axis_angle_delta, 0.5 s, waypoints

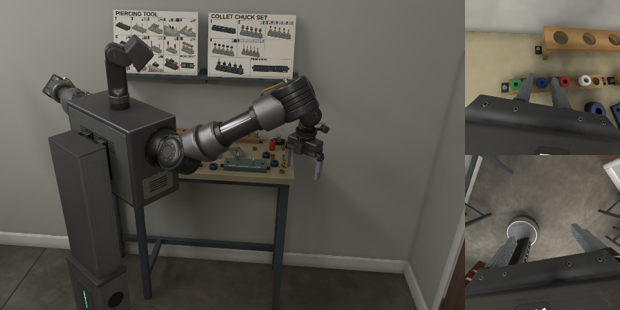R 453 -443 317, 0 0 -100, 0 -100 0, 110. L 495 728 48, 62 26 -74, 39 -92 0, 34. Base. Camera -645 -1126 1032, 65 60 -46, 68 -73 1

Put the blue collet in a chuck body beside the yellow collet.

right position: -0.1 0.0 0.0
left position: 0.0 0.0 0.0; gripper: 0.2
base: 0.0 0.0 0.0
